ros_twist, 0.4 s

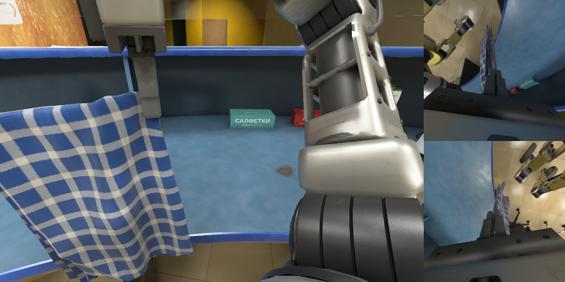R 296 -224 335, 11 -9 -99, -76 63 -14, 4. L 433 -60 335, -19 -46 -87, 76 -63 17, 2. Camera 93 -74 408, 52 -72 -46, -81 -58 0

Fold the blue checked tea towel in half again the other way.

right_twist: {linear: {x: 0.000, y: 0.000, z: -0.010}, angular: {x: 0.00, y: 0.00, z: 0.00}}
right_gripper: {position: 0.006}
left_twist: {linear: {x: 0.002, y: 0.001, z: -0.008}, angular: {x: 0.00, y: 0.00, z: 0.00}}
left_gripper: {position: 0.000}
